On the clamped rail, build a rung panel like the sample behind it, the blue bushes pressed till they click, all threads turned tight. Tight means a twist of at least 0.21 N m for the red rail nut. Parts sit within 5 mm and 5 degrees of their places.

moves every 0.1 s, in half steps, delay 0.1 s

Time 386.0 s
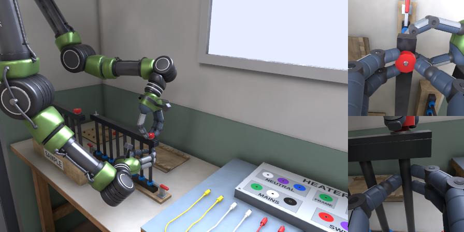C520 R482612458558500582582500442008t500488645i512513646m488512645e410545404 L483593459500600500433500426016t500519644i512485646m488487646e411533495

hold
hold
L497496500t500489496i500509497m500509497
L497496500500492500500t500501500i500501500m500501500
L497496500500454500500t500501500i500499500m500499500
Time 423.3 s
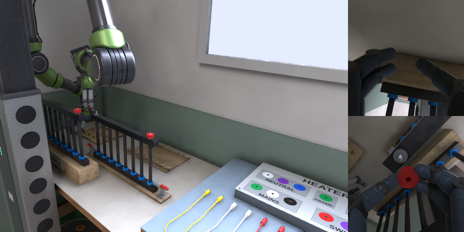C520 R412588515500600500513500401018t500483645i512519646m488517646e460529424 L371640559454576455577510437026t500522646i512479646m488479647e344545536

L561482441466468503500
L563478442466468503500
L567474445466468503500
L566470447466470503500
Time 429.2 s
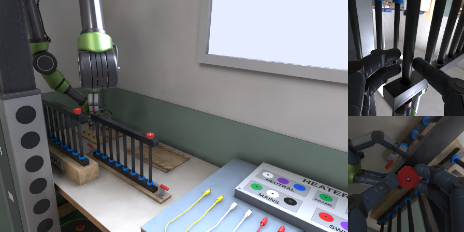C520 R417593518500600495512495401017t500484644i512519646m488516646e450531423 L417612519502500400600500502014t500517646i512485646m488487647e353545544

Lm500505500
Li500505500m500500499
Li500505500m500500499
Lt500497499i500501500m500503499
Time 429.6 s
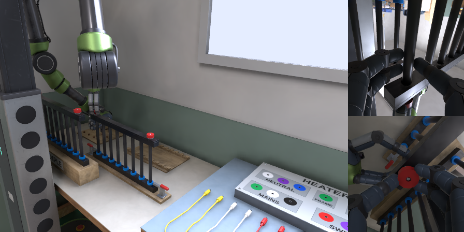C520 R417593518500600495512495401017t500484644i512519646m488516646e450531423 L417612519502500400600500502012t500518646i512489647m488489647e353545544

Lt500487495i500507497m500511497
Lt500478490i500514493m500517493
Lt500474486i500519490m500521490
R499502498499522498500 L500500500t500475487
R499502498498556496500 L499500498
R499502498500586496500 L501502497t500476488
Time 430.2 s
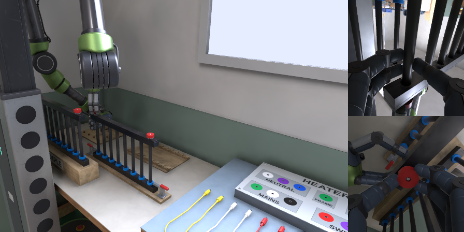C520 R417593518500600494504494400016t500484644i512519646m488516646e450532424 L417612519502500400600500502008t500515645i512490646m488491647e353545544

R498502501501604493500
R498502501501612493500 L501500502500500500500
R497502504501616493500 L501500502
R498500501501618493500
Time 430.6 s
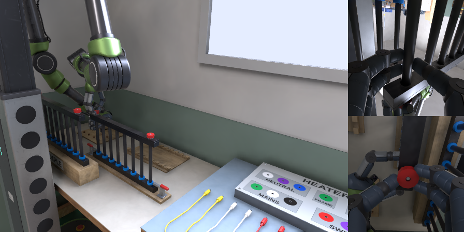C520 R417593518500600494445495417016t500484644i512519646m488515646e455535433 L417612518501500400600500501008t500515645i512490646m488490647e353545544

R498500501500618491500i500479491m500485494
R497500499501602493500
R496500500500566496500
Lt500477489i500519490m500522489
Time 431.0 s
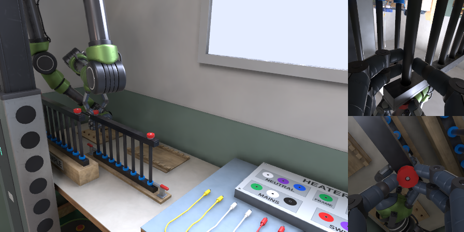C520 R417593518500600495405499469016t500484645i512518646m488515645e450540444 L416612518501500400600500501008t500515644i512490646m488490647e353545544

hold
hold
R499500498t500519491i500482493m500488495
R499498498500494500500t500508497i500492498m500495498
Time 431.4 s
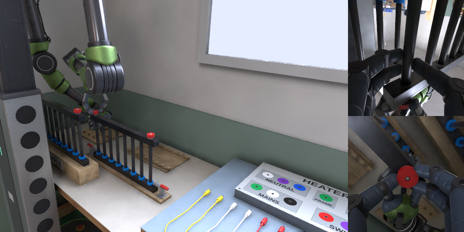C520 R417593518500600495403499476016t500484645i512518646m488515645e448541446 L416612518501500400600500501008t500514644i512490646m488490647e353545544

R497498499499460503500t500499500i500501500m500501500
R497498499500422504500t500499500i500502500m500502500
R497498499501394506500t500498500i500503500m500503500
R499500498501386506500t500498500i500503500m500503500
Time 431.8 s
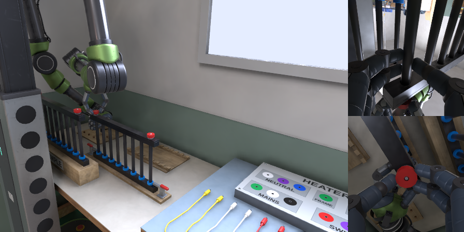C520 R417593518500600494414497449021t500480645i512520646m488516645e450540443 L417612519502500400600500502007t500514644i512490646m488490647e353545544

R499500498501384506500
R499498498501384506500t500500499i500499500
R499498498501390506500m500501500 Lt500478490i500520490m500523488
R498498501501396506500i500499500m500502500
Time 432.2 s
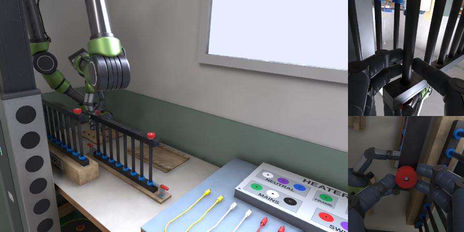C520 R417593518501600493470494405024t500479645i512522646m488518645e455534432 L417612518502500400600500502008t500515644i512490646m488490647e353545544

R498498501503424505500t500499500
R499498503504458503500
hold
R500500500
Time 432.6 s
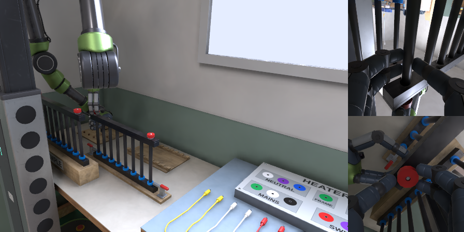C520 R417593518501600495512495401025t500478644i512521646m488520646e450531424 L417612518502500400600500502008t500515645i512490646m488490647e353545544

hold
Rt500499501m500501501
R501500497503500501500t500503501i500496500m500497501
R502500495509500500500
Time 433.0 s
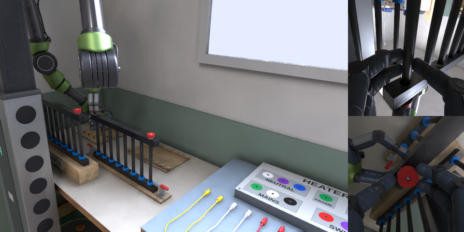C520 R417593518501600495512495401026t500478645i512521646m488521646e450531423 L417612519502500400600500502008t500515645i512490646m488490647e353545544

R502500495510500502500t500504500i500496500m500496500
R500502496507502501500t500500501i500496500m500496500
R499502498502524499500t500502499i500499500m500499500
R499502498499554498500t500512495i500492497m500492497
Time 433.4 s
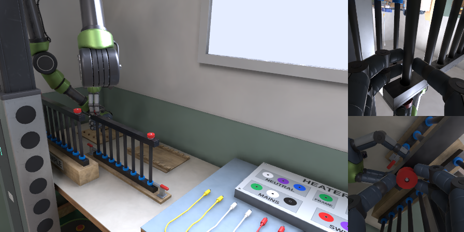C520 R418593517500600500511500401021t500479646i512518647m488517647e451529420 L417612518502500400600500502008t500515645i512490646m488490647e353545544

R498500501500580500500t500522490i500486495m500485494
R499500503502600499500t500525488i500483493m500482492
R499498503502610499500t500522490i500484494m500484494
R498498501502616499500t500523489i500483493m500483493
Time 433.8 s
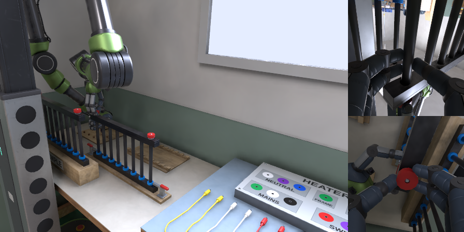C520 R418594517500600499462499407016t500483644i512517646m488515646e458532428 L417612518502500400600500502008t500515645i512490646m488490647e353545544

R496498502501616497500
R496498500499616498500
R496498500499604498500 Lt500479490m500524487
R498498501499568498500
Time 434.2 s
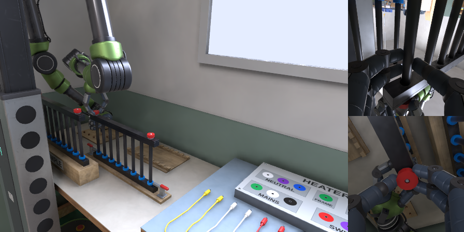C520 R418594517500600500411500455016t500483644i512516646m488515646e455538439 L417612518501500400600500501008t500515645i512490646m488490647e353545544

R498498501499532498500
hold
hold
hold
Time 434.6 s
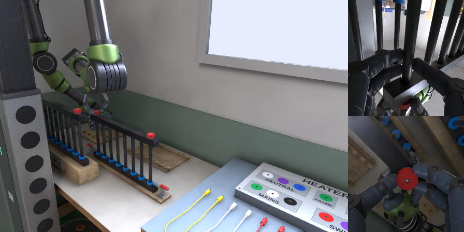C520 R418594517500600500403500476016t500483644i512516646m488515646e451540443 L417612518502500400600500502008t500515645i512490646m488490647e353545544

R497496499t500515494i500489496m500489496
R497496499500494500500t500504499i500497499m500497499
R497496499500460500500t500499500i500501500m500501500 L498500501
R497496499500422500500t500498500i500502500m500502500
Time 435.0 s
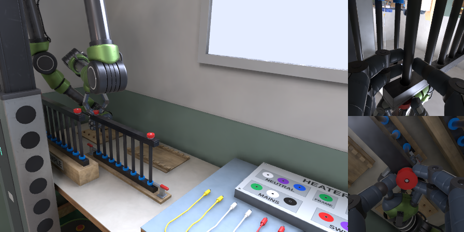C520 R418593517500600499404500473018t500481645i512517646m488516646e451540443 L417612518502500400600500502008t500515645i512490646m488490647e353545544

R499496498500394500500t500498499i500503500m500503500
R501498497501386502500
R501500497501384502500
R499500498503384501500
